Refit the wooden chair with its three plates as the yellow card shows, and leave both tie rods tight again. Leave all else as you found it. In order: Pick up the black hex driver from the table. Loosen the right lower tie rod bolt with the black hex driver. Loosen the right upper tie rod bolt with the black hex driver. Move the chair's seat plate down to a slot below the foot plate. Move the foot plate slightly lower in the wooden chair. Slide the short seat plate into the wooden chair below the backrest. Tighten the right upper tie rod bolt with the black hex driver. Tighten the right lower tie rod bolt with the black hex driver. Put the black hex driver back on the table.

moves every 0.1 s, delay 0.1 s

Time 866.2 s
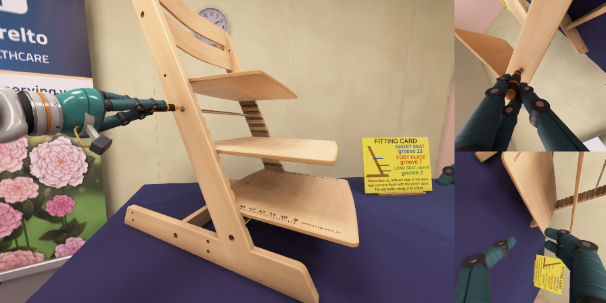C509 R596531323474550583484413547046t500468645i512531647m488531646e639464216 L456495349550497587442573536000t500487648i512459657m488482657e376507245 E500509

Lt500456457i500570479
Lt500456456i500571479
Lt500456454i500571478m500504499
L499500498t500455453
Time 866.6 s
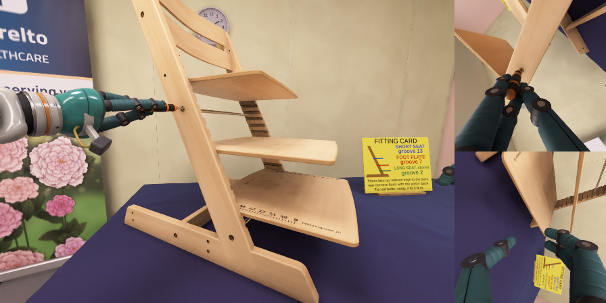C509 R596531323474550583484413547046t500468645i512531647m488531646e639464216 L456495349550497586442573537000t500488648i512460657m488483657e376507244 E500509

L496500493i500569481
L494502488499500498500t500456452i500571478
L495505483497500496500
L498510480494499492500t500456453e495509484
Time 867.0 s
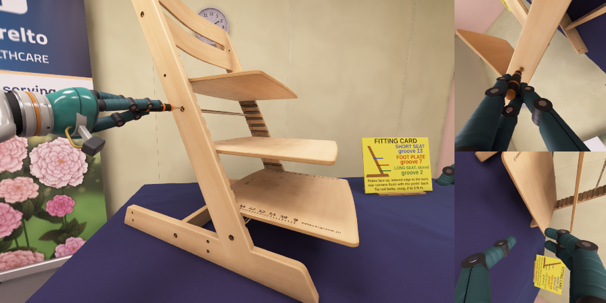C509 R596531323474550583484413547046t500468645i512531647m488531646e639464216 L455495346550497586443574536000t500487648i512460657m488483657e374507242 E500509

L502517480490498487500t500456452i500569481e500517484
L508524483487498482500t500456453i500571478e508528487
L515529486485498478500t500456452
L518532488484499475500t500457454m500503500
